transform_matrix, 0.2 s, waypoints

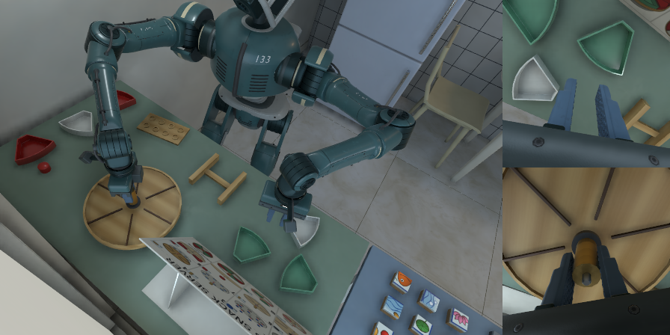R 572 -118 108, 1 -1 -100, -89 -45 0, 26. L 500 277 180, 1 -1 -100, 11 -99 1, 24. Base. Camera 896 266 870, -59 -12 -79, -38 91 14
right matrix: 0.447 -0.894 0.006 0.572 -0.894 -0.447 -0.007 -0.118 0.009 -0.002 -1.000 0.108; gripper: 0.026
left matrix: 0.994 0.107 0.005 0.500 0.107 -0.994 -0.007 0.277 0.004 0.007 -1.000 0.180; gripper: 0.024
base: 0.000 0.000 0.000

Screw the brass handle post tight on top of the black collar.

right matrix: -0.016 -1.000 0.006 0.570 -1.000 0.016 -0.002 -0.117 0.002 -0.006 -1.000 0.108; gripper: 0.000
left matrix: 0.995 0.104 -0.007 0.500 0.104 -0.995 -0.009 0.277 -0.008 0.008 -1.000 0.181
base: 0.000 0.000 0.001
